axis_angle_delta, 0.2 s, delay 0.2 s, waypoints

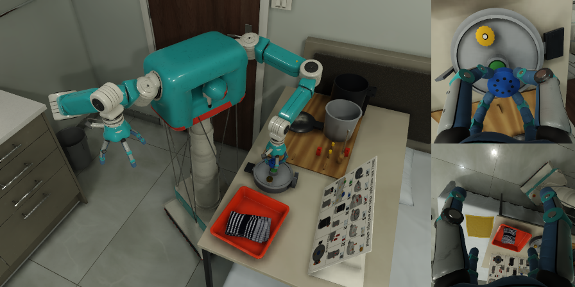R 320 -495 450, 0 0 -100, 0 100 0, 126, tips 0 -73 123, 72 0 123, 0 72 123, -72 0 123. L 432 103 95, -1 0 -100, -56 -83 1, 43, tips 0 28 123, 27 0 123, 0 -28 123, -29 0 123. Base. Camera 1149 -697 1239, -59 40 -70, 59 81 -3

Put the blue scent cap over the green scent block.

right position: -0.1 0.0 0.0; index: 0.0 0.0 0.0; ring: 0.0 0.0 0.0
left position: 1.2 -1.1 -0.6; rotation: 0.02 -0.31 0.95 2.1; gripper: 2.9; thumb: 0.0 -1.2 -0.4; index: -1.7 0.0 -0.7; middle: 0.0 1.7 -0.6; ring: 1.7 0.0 -0.6
base: 0.0 0.0 0.0
